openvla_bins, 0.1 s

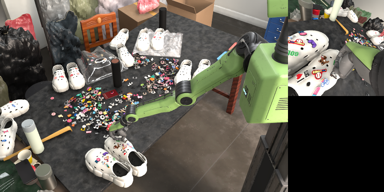R -134 235 1573, 12 82 56, -90 -14 40, 0, tips 17 39 104, 20 49 105, 6 44 66, -10 42 59. Camera 1301, -3 -74 -67

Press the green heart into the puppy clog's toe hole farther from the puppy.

120 126 130 127 128 129 0 128 128 128 128 128 128 128 128 128 128 128 128
